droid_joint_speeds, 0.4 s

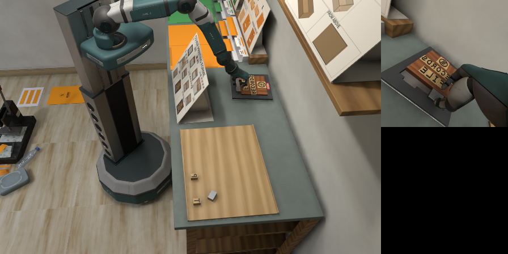R joints -44 72 82 -9 9, 499 459 57, -8 5 -100, 79 61 -4, 15, tips 15 26 124, 15 68 125, 7 44 74. Torso joints 855. Base. Camera 1058 -658 1172, -40 49 -77, 77 63 0

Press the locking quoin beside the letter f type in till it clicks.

[0.00, 0.02, -0.01, -0.01, 0.00, 0.94, 0.000, 0.009, 0.000, 0.004, -0.011, 0.001, 0.000, 0.000, 0.000, 0.000, 0.000, 0.000, 0.000]
